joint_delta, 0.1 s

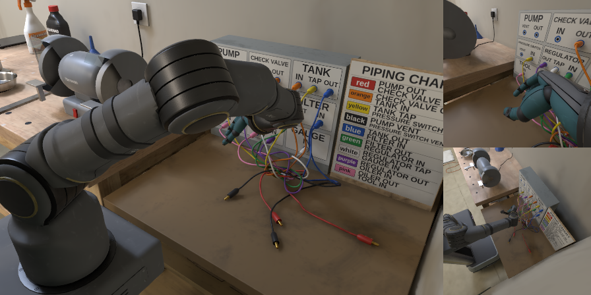R joints 70 54 60 99 13 46 -47, 489 -15 139, -24 59 -77, 90 43 5, 17, tips 13 19 104, 13 60 105, 6 37 62. Torso joints 543. Base. Camera -119 -444 550, 69 51 -51, 59 -81 -1

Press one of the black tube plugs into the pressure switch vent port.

R403617446278407751410500t500499500i500500500m500500500 B500500500
